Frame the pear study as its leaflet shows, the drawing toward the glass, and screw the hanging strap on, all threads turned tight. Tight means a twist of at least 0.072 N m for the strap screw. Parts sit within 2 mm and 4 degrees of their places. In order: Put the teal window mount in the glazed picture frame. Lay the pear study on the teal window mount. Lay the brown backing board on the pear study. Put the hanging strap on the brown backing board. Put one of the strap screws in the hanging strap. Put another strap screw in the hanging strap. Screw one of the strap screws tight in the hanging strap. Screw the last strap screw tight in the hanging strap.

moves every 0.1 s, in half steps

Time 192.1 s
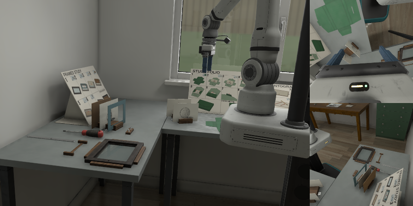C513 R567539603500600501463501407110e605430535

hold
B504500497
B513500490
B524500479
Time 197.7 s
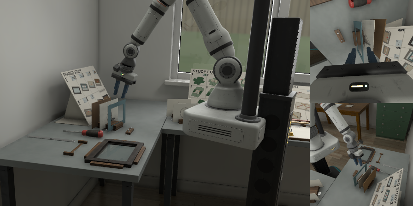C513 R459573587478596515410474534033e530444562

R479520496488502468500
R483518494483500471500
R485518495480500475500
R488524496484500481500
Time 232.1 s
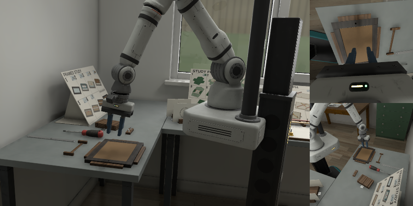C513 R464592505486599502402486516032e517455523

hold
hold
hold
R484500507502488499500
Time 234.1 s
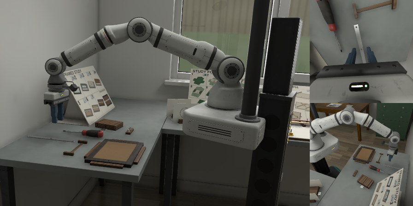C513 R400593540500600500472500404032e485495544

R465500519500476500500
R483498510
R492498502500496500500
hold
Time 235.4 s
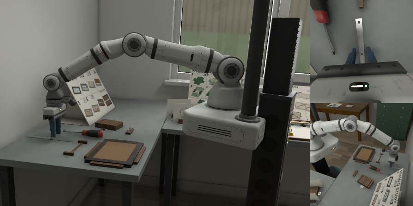C513 R397610543500600500484500401032e480510545

R500528500
R500516500
hold
hold
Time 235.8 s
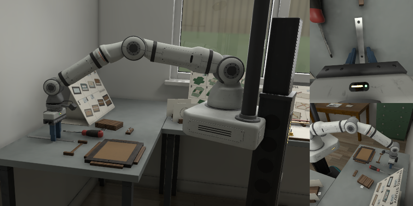C513 R397614543500600500484500401032e480513545

R502500499500500500468
hold
hold
hold
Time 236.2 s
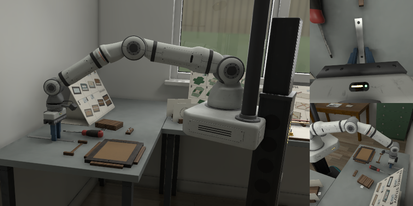C513 R397614543500600500484500401019e480513545

hold
hold
hold
hold
R500472500
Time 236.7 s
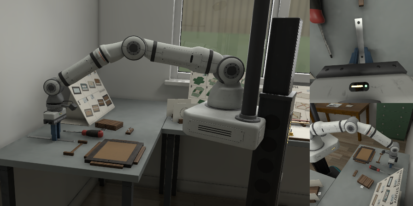C513 R397614543500600500484500401017e480513545

R500446500
R508426498501498502500
R522432494500494500500
R534452487500480500500
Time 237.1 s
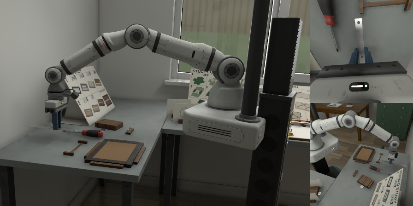C513 R400600542499600500487500401017e482501544

R545478485499468498500
R554494482500462500500
R559496479500460500500
R563496477500460500500
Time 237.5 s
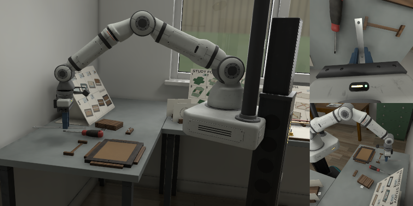C513 R411599537499600500515500401017e487489542

R564496478499460498500
R565496480499460498500
R564496478500460500500
R563498477500460500500
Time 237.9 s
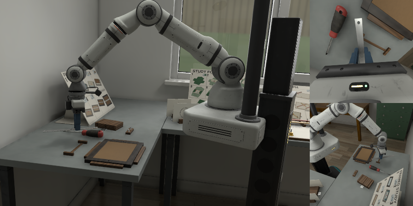C513 R424599533499600500543500410017e493479540

R564498478502460499500
R564496478502460499500
R564496478500460500500
R562498479499460498500
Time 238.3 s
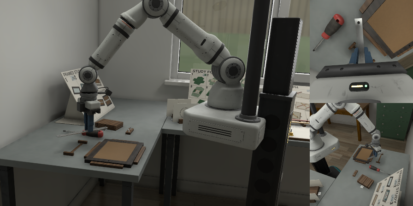C513 R437598528499600500567501426017e498471537

R562498479499460498500
R564498478499460498500
R564496478500462500500
R564496478500462500500
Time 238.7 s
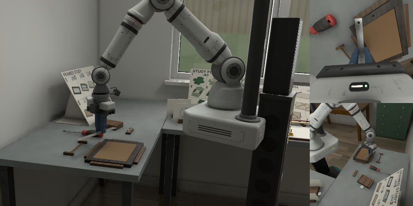C513 R450598523499600500586501448017e504465534

R564496478500460500500
R564496478500460500500
R562500479499460498500
R553508483499466498500
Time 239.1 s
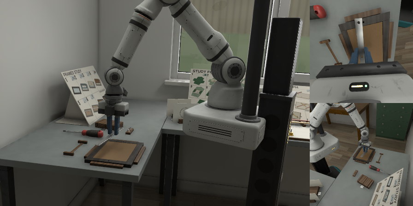C513 R463598519500600500597500475017e509460531

R540516485500474500500
R524530490500484500500
R511540496
R500530500
